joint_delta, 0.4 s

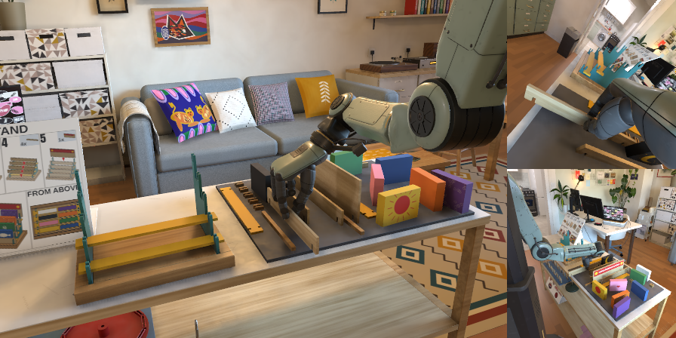R joints 66 11 74 43 -86 -93, 389 -331 52, 9 5 -100, 91 40 10, 0, tips 19 46 149, 22 65 151, 8 55 76, -14 51 68. Torso joints 794. Base. Camera 277 491 469, 21 -91 -35, -98 -22 -4

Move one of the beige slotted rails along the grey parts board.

R500503479501512488500t502513496i502487495m500499501r500500500 B500500500
